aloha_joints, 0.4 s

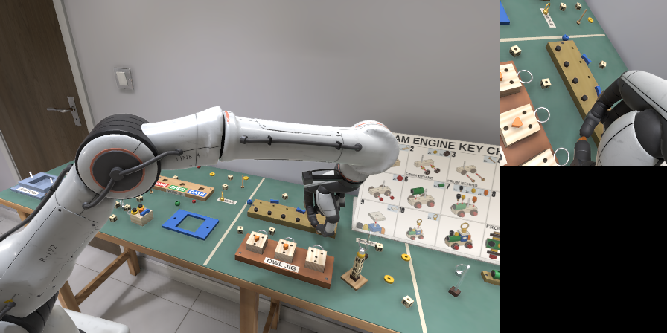R joints 62 34 64 0 96 -121, 442 -515 74, -12 -8 -99, 90 41 -14, 0, tips 25 52 154, 26 81 156, 9 64 89, -14 61 80, -31 60 72. Torso joints 364. Camera -124 -455 530, 87 19 -45, 23 -97 2
[1.084, 0.597, 1.124, 0.009, 1.667, -2.114, 0.00, 0.025, 0.052, 0.154, 0.026, 0.081, 0.156, 0.009, 0.064, 0.089, -0.014, 0.061, 0.080, -0.031, 0.060, 0.072, 0.364]

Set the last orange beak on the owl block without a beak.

[1.148, 0.630, 1.101, -0.149, 1.925, -2.547, 0.00, 0.026, 0.057, 0.152, 0.027, 0.074, 0.153, 0.009, 0.064, 0.089, -0.014, 0.061, 0.080, -0.030, 0.059, 0.073, 0.364]
